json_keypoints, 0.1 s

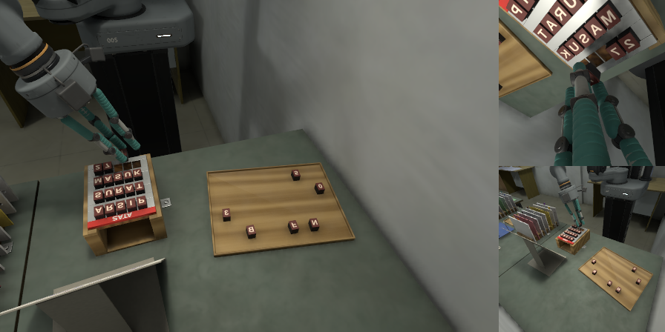R 492 -36 136, 2 40 -92, -4 -92 -40, 26. Camera 1000 28 562, -65 27 -71, 34 94 5
{"arm": {"points": [489.1, -83.5, 246.3, 492.4, -14.4, 145.6, 490.8, -56.9, 127.0]}}

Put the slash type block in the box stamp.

{"arm": {"points": [487.4, -97.7, 238.6, 489.4, -31.6, 136.4, 488.4, -69.3, 120.2]}}
